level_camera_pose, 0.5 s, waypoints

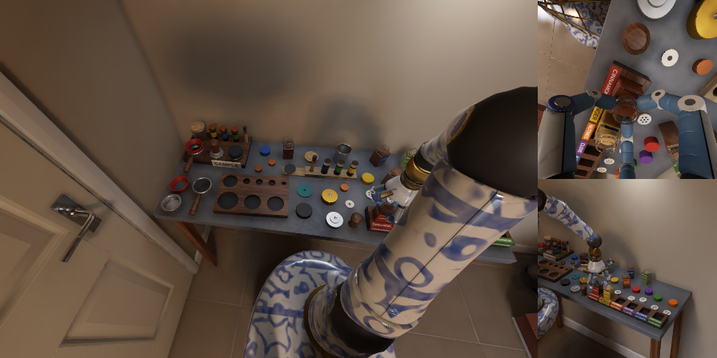R 373 614 325, 0 100 0, 20 0 98, 32, tips 0 -25 132, 20 11 132, -21 12 132. Base. Camera 1519, 0 81 58, 100 0 0
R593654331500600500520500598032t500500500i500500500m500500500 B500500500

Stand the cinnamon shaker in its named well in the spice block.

R593654331500600500520499598047t500493501i508504500m492504501
